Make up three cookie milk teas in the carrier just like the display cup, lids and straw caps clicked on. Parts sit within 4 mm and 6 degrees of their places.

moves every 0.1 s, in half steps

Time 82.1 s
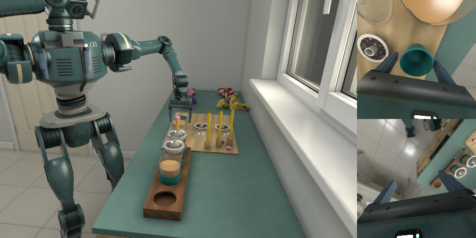C520 R415531439500600500576500565110e347490410 L506615557500600500401500513092e480520615

L500500500500500500466
hold
hold
hold
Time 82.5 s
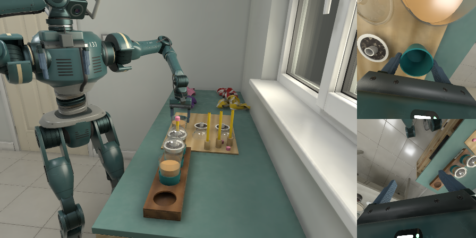C520 R415531439500600500576500565110e347490410 L506615557500600500401500513074e480520615

hold
hold
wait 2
L499486498
L499468498e482502513
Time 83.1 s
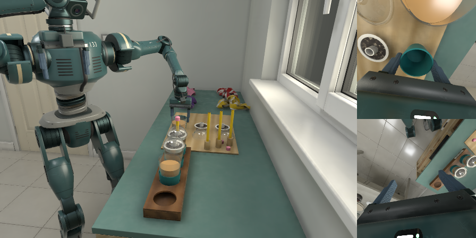C520 R415531439500600500576500565110e347490410 L505614557500600500401500513073e479520616

L499444494
L500426488
L498412480
L496404470
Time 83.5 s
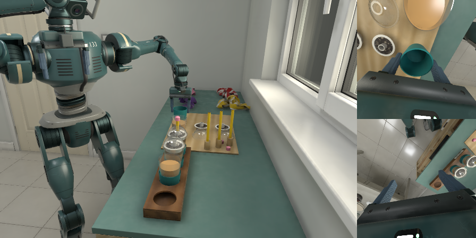C520 R415531439500600500576500565110e347490410 L505598554500600500401500513073e474520619

L494408455501502502500e516512492
L492420440e542520473
L489438420500502500500
L487458405500502500500
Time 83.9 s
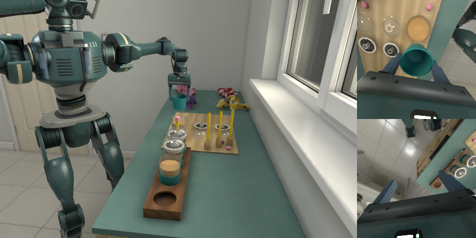C520 R415531439500600500576500565110e347491410 L503580541500600500401500515073e482523613

L486466399500502500500
L486466399500502500500
L487466401500502500500
L487466401500502500500
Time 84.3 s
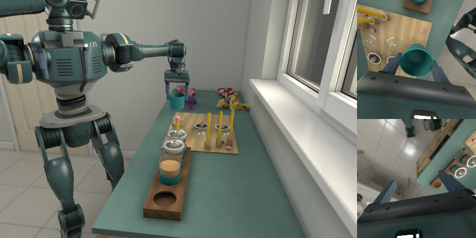C520 R415531439500600500576500565110e347490410 L500573519500600500401500516073e500525594

L486466399
L485466402500502500500
Re500500500 L487468401e531488393
L486474399497502499500
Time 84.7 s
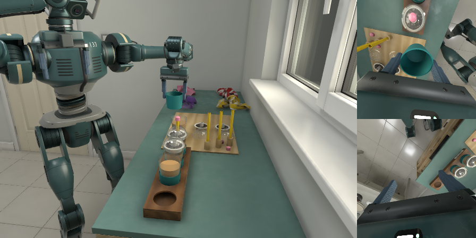C520 R415531439500600500576500565110e347490410 L497565497500600501401499517073e510525569

L484482395497504499500
L485492394
L485500394
L486506396499502498500
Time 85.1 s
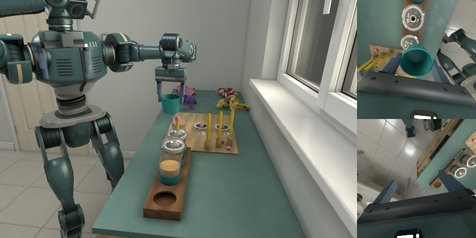C520 R415531439500600500576500565110e347490410 L493563473499600500402499519073e511523545

L488516398
L486526399498502501500
L486534399498504501500
L488538402
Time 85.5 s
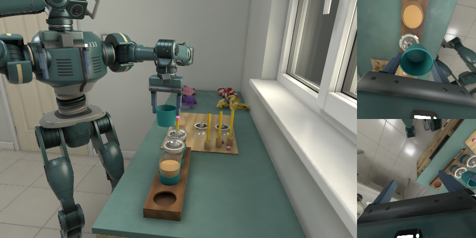C520 R415531439500600500576500565110e347490410 L490567451499600501402499521073e506525523

L488542407
L489544416499502498500
L492542432
L495536449497502499500
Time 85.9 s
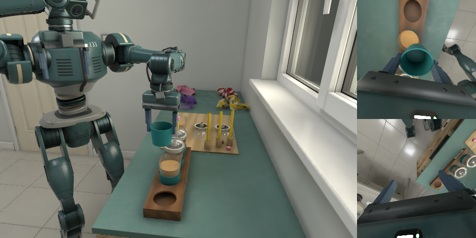C520 R415531439500600500576500565110e347490410 L487576432500600501402499522073e496528506

L498526466
L501518478
L501510490
hold
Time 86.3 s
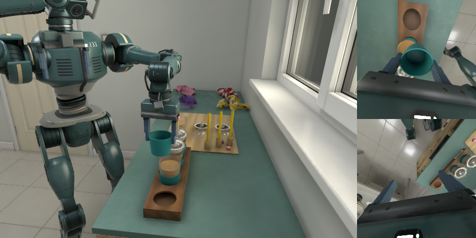C520 R415531439500600500576500565110e347490410 L487580427500600500403500523073e493529502

hold
L500500500
hold
B503496502
B509489506
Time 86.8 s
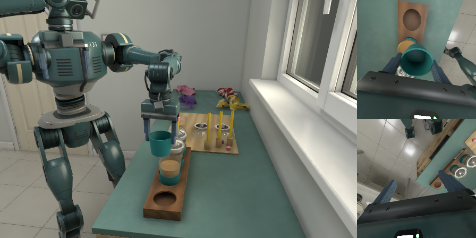C520 R415531439500600500576500565110e347491409 L487580427500600500403500522073e492529502

B516481510
B521475513
B525471515
B527469516
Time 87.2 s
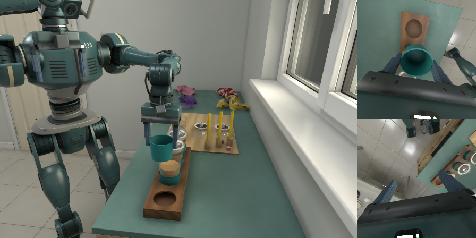C520 R416531427500600500574500568110e350490395 L488580417500600500402500519073e491529493

B526469515
B523472514
B519477512
B515483509
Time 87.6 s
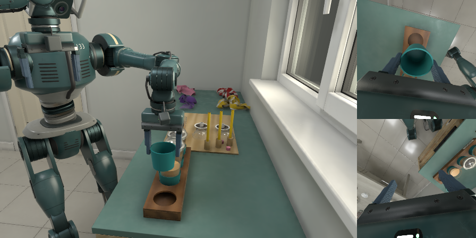C520 R418531412500600500571499571110e353491377 L490581406500600500401500514073e490529481

B509490505
hold
hold
L500510504 B500500500
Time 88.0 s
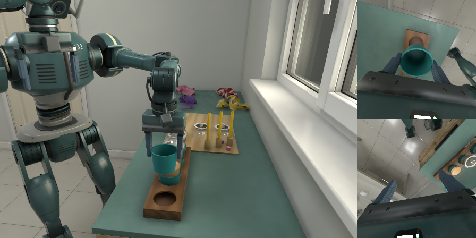C520 R418531409500600500570500571110e353491374 L491580404500600500401500514073e490529479

L501530502
L500554500
L499568503
L500576504
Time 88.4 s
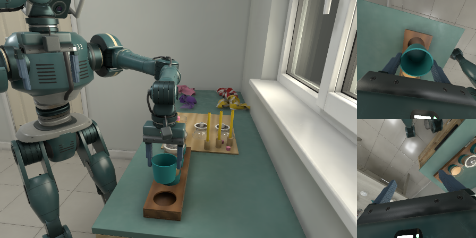C520 R418531409500600500570500571110e353491373 L491591404500600500401500514073e489534479

L501574502
L500566500
L499558498
L500546500
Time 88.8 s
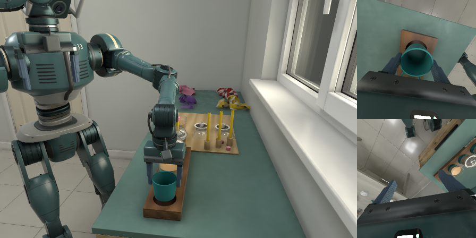C520 R418531409500600500570500571110e354490373 L491606404500600500401500514073e488542479

L500536500
L500524500
L500516500
L500508500
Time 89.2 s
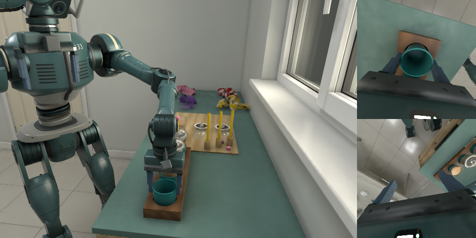C520 R418531409500600500570500571110e354490373 L491612404500600500401500514073e486544478

hold
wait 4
L502498499
hold
hold
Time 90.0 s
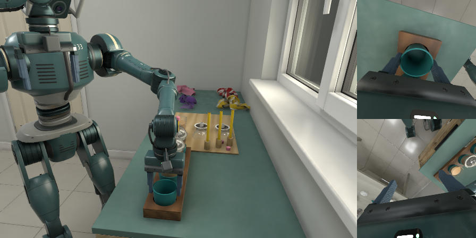C520 R418531409500600500570500571110e354490373 L491612404500600500401500514073e486544478

hold
L499508498
L499514498
L498514501
L500510500500500500514
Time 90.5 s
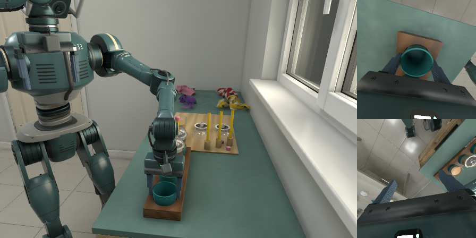C520 R418531409500600500570500571110e354491373 L491614404500600500401500514073e486545477

hold
hold
hold
hold
hold
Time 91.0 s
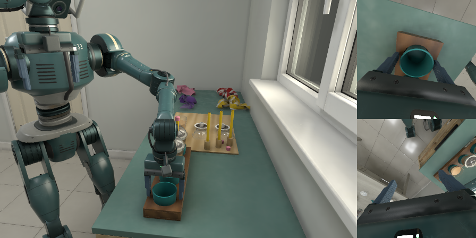C520 R418531409500600500570500571110e354490373 L491615404500600500401500514087e485546477

L500486500
L501470502
L501446509
L502428522
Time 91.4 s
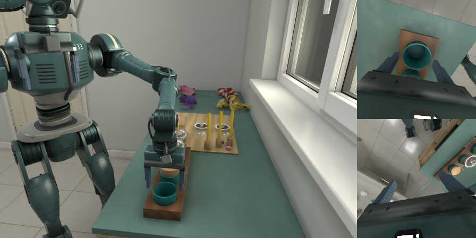C520 R418531409500600500570500571110e354491373 L491606405500600500401500514087e488543479

L505424546
L507430570500500500507
L509442585
L509454597
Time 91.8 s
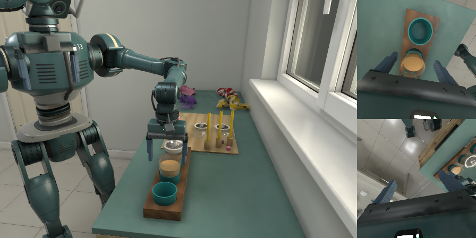C520 R418531409500600500570500571110e353491373 L493592421500600499401501514094e497536494

L510464602
L509470604
L509474604
L510478606
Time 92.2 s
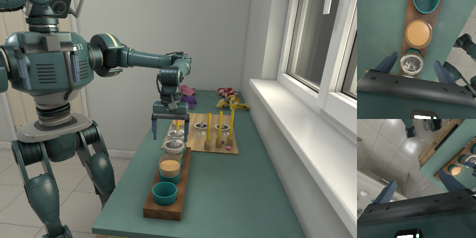C520 R418531409500600500570500571110e353491373 L495585444500600499401501514094e504533516

L511486608
L511494608
L511498608
L510500606
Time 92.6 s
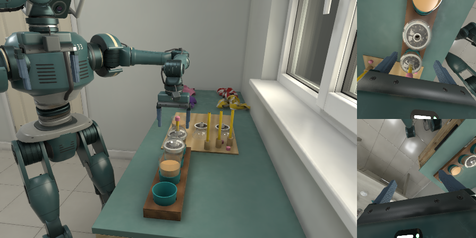C520 R418531409500600500570500571110e353491373 L497584467500600499401501514094e502531540

L511504608
L511504608
L508508607
L507514605
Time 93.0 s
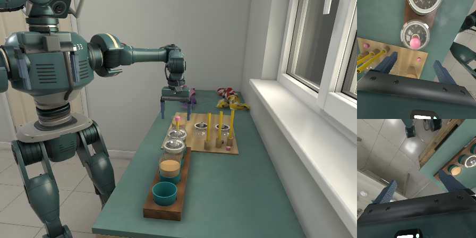C520 R418531409500600500570500571110e353491373 L499585491500600499401500514094e493528564

L510516606
L511516603
L510514599
L508514595
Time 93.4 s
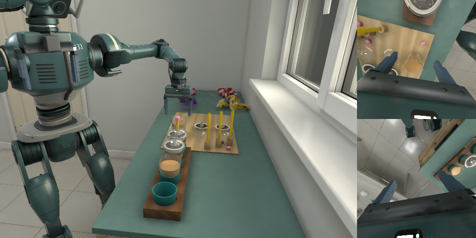C520 R418531409500600500570500571110e353491373 L502589514500600499401500514094e478523582

L506512580e441488545
L506510564
L507506543
L503504528
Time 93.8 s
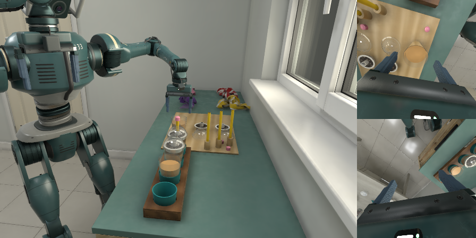C520 R418531409500600500570500571110e354490373 L503590526500600500401500514094e467521590

L501502513
hold
hold
L501510502
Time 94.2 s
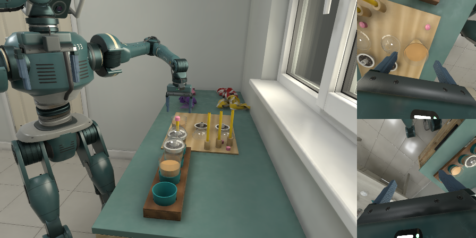C520 R418531409500600500570500571110e354490373 L503591527500600500401500514094e466520591

L501522502
L501534502
L502542503
L499542503
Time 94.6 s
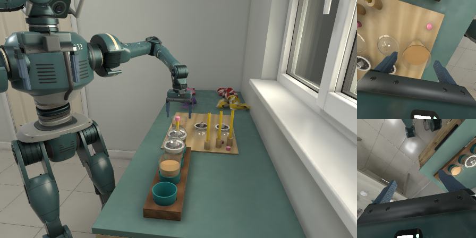C520 R418531409500600500570500571110e354490373 L503599528500600500401500514094e467520590

L501534502
L500524500
L500516500
hold
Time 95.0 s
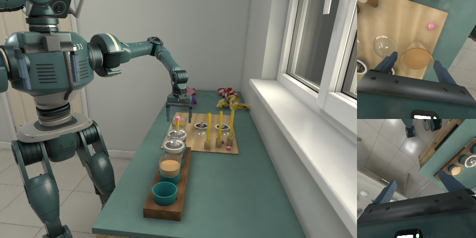C520 R418531409500600500570500571110e354490373 L504604528500600500401500514094e469520589

hold
L500500500500500500468
hold
hold
hold
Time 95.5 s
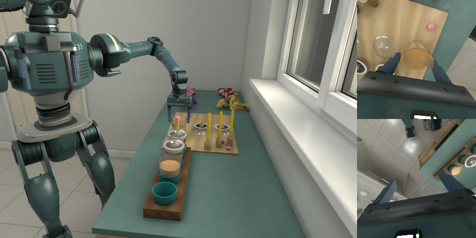C520 R418531409500600500570500571110e354490373 L503604528500600500401500514077e469520589

L500500500
hold
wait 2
L500486500
L500468496
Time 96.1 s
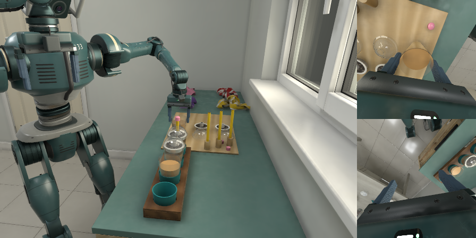C520 R419531409500600500570500571110e354490373 L503603528500600500401500514077e469520589

L499444482
L498426469
L496418451
L494416436
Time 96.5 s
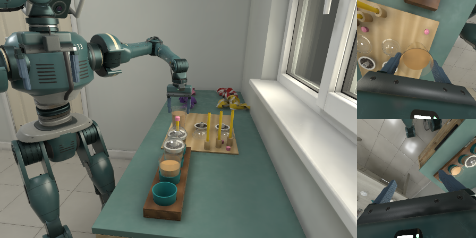C520 R418531409500600500570500571110e354490373 L503588521500600500401500514077e470521588

L494418431
L494418431
L494418431
L494418431
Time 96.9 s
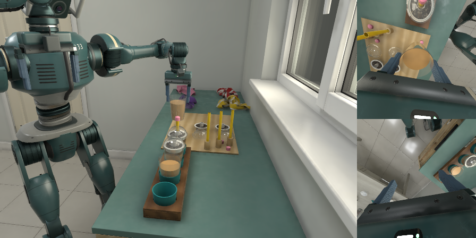C520 R418531409500600500570500571110e354490373 L501570506500600500401500514077e482524578

L494416429
Re500500500 L494422424e560494417
L492444414e556488408
L491468403e551490399
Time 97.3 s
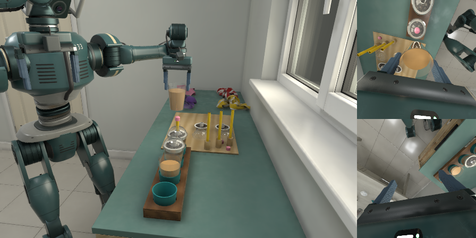C520 R418531409500600500570500571110e354490373 L500553489500600500401500513077e495523560

L488488395e544494394
L489496392e533486396
L490504394e523478398
L490510394e515482400
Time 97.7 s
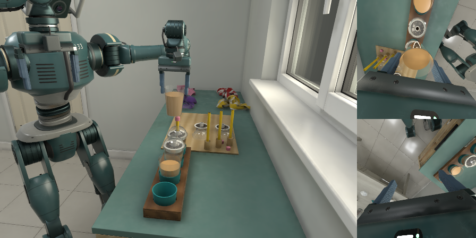C520 R418531409500600500570500571110e354490373 L497552465500600500401500513077e503520537

L490518394
L490526394
L490530398
L489530397
